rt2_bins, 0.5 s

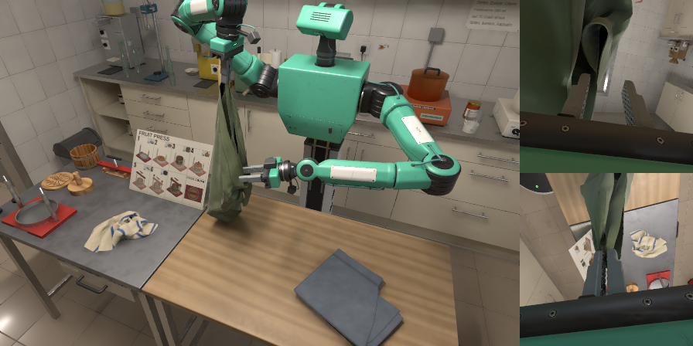R 491 -195 662, -1 -13 -99, 100 -3 0, 3. L 557 -109 374, 25 -94 -21, 97 26 -1, 39. Camera 1311 291 985, -74 -34 -58, -41 91 0

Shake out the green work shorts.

0 128 128 128 128 128 128 244 132 111 123 128 128 121 164
